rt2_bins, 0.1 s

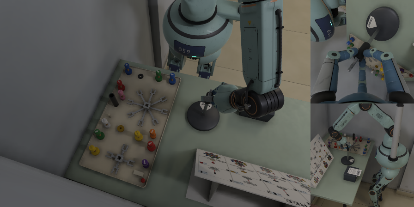R 368 150 964, -36 -45 -82, 93 -21 -29, 19, tips 0 -21 146, 10 6 143, -18 10 146. Base. Camera 775 122 1677, -41 -20 -89, -32 95 -7

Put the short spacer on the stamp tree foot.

0 128 128 115 128 128 128 247 128 128 128 128 128 128 128 128 128 128 128 128
